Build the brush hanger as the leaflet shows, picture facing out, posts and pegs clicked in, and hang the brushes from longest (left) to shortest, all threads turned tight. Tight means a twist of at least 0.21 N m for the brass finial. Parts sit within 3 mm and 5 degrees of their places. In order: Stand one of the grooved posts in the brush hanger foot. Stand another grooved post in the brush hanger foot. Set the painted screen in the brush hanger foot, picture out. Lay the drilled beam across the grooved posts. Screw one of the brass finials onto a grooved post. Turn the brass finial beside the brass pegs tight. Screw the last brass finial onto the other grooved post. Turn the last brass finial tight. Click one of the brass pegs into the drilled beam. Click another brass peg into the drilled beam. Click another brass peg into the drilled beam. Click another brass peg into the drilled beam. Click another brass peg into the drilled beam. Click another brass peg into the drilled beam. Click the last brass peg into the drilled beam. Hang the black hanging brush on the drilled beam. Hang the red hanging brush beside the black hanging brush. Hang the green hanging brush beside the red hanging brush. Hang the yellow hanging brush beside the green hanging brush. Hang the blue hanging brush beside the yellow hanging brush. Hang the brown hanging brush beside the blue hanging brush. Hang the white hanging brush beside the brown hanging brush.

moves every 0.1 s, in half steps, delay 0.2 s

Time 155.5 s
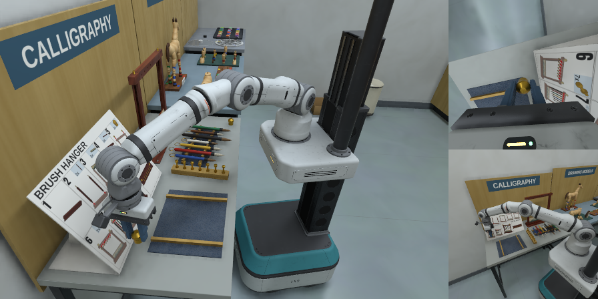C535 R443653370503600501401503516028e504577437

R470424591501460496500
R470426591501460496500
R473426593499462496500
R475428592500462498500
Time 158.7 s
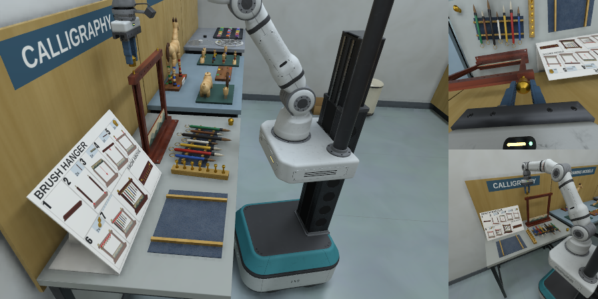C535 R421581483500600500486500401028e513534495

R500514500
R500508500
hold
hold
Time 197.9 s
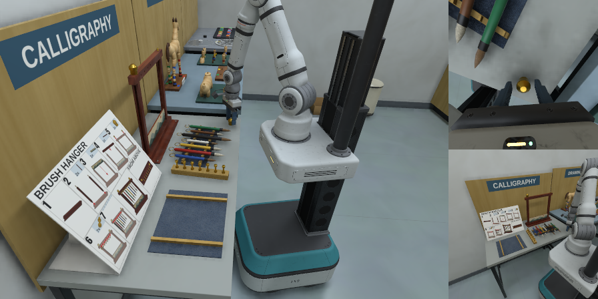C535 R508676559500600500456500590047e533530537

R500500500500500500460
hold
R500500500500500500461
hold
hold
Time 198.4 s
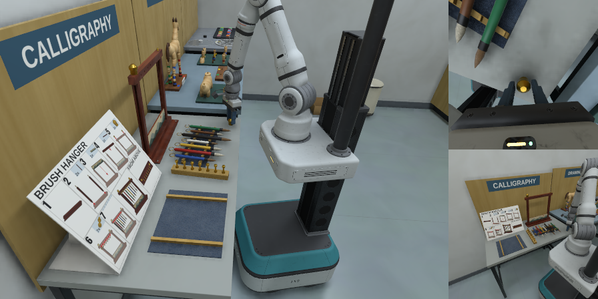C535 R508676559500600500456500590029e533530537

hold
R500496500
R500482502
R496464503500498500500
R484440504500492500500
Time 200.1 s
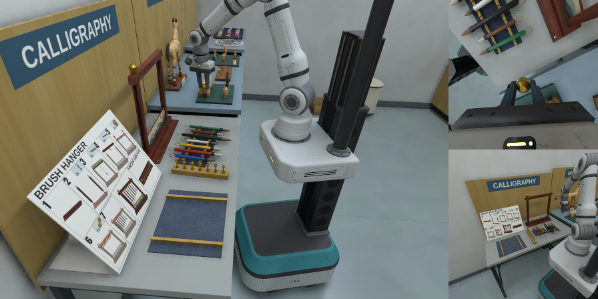C535 R472632568507600503410505543028e535525524

R441432522498458500500
R444432520498458500500
R448432517498460500500
R449432513498460500500
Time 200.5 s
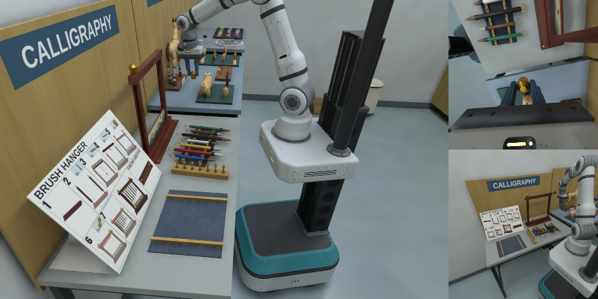C535 R460618572507600504401507516028e531527525

R453432511498460500500
R455432508498458500500
R458434504496458501500
R459436498496460501500
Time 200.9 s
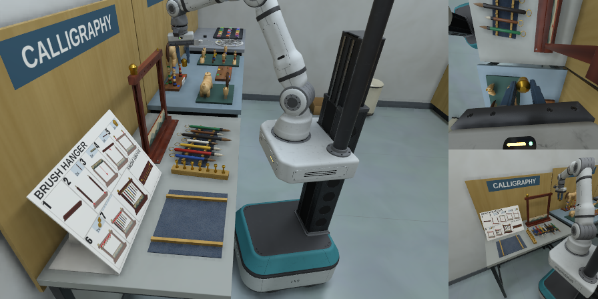C535 R449602574506600504402507484028e526530527

R460436491496460503500
R462438485496460503500
R461442479496458503500
R460446473496460503500
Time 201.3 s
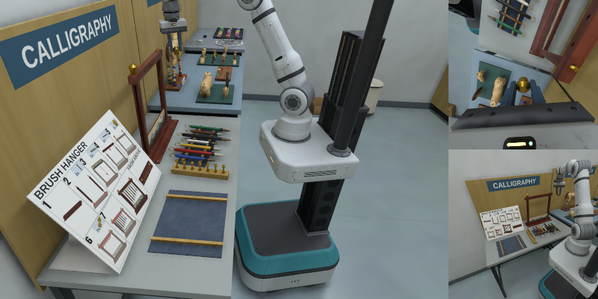C535 R442591573504600503409505460028e522532527

R457448466496460503500
R456450458496460503500
R457456453496460503500
R461468455496462503500
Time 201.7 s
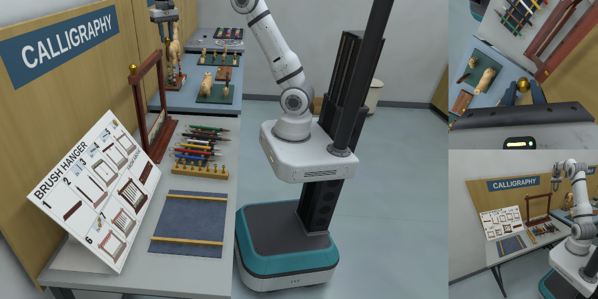C535 R434581566502600502423503436028e516536527

R470484460496468503500
R480502473498480502500
R490516485498490502500
R497514494
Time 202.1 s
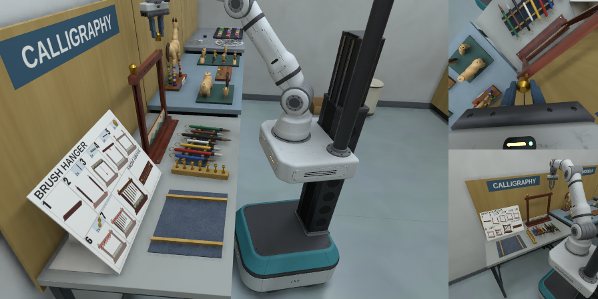C535 R427577558501600500439501420028e512538525

hold
hold
R500500500
hold
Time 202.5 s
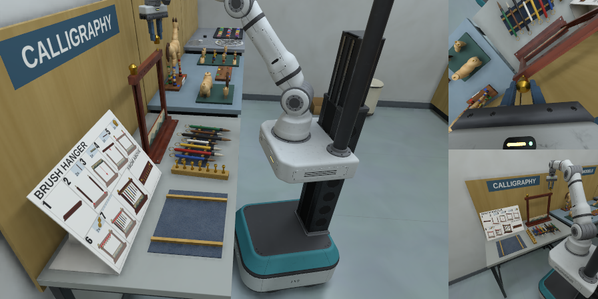C535 R427579558500600500441500420028e512538525

hold
R502508500
R502518500
R502526500
R500524500
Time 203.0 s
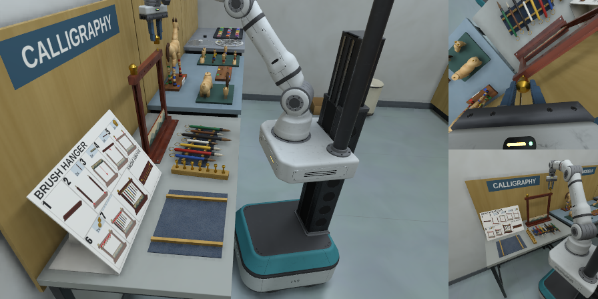C535 R427580558500600500441500420028e512537524

R500518500
R500512500
R500506500
hold
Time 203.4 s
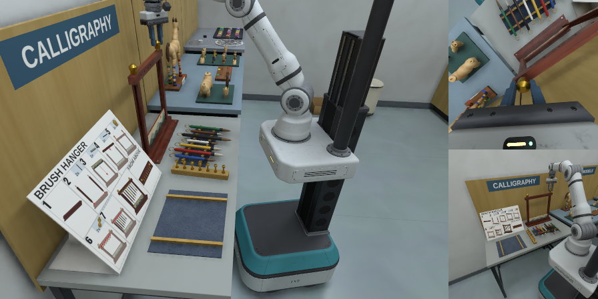C535 R427585558500600500440500420028e513537524

hold
R500504500
R500506500
hold
R500508500
hold
R500508500500500500500
hold
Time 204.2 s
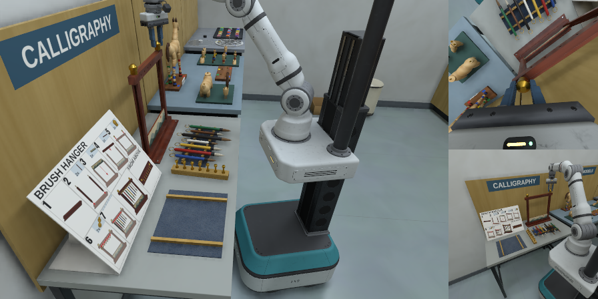C535 R427585558500600500440500420028e513537524

R500508500500524500500
R500508500500568500500
R500508500500604500500
R500508500500618500500
R500508500498620500500
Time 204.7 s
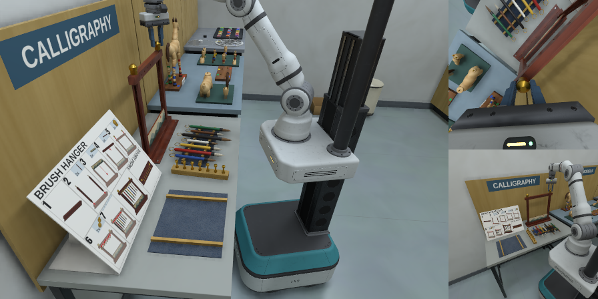C535 R427585558499600501415500448028e513537524

R500508500498620500500
R500506500498620500500
R500506500498620500500
R500506500498622500500
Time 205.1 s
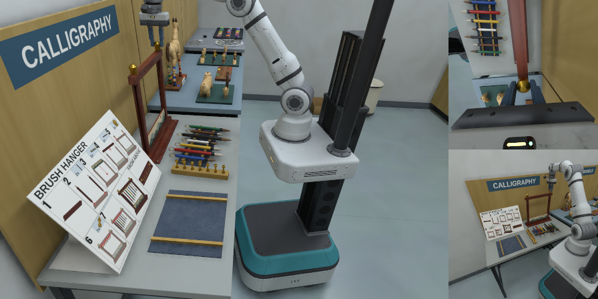C535 R427585558499600501407499536028e513537524

R500506500498622500500
R500506500500620500500
R500506500500620498500
R500506500498620498500
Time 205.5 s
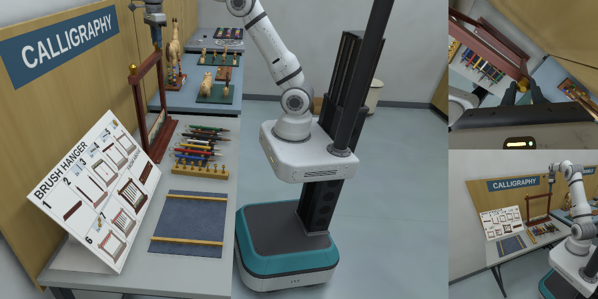C535 R427585558499600501463499593028e514536524

R500506500498622500500
R500506500498620500500
R500506500498620500500
R500506500498620500500
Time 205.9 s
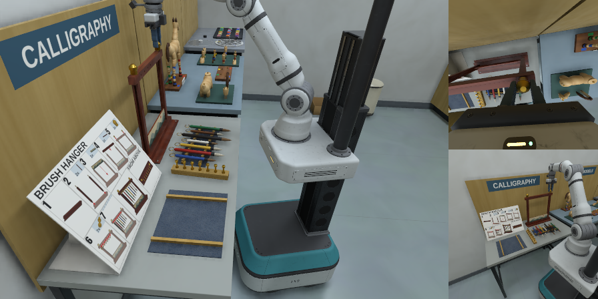C535 R427585558499600501543500590028e514536524

R500506500498622500500
R500506500498622500500
R500506502498620500500
R500506502498620500500
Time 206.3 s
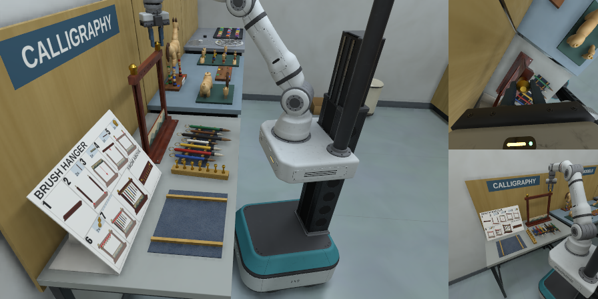C535 R427585557500600501596500529028e513537524

R500506502498620502500
R500506502498622502500
R500506502500622502500
R500506502500622500500
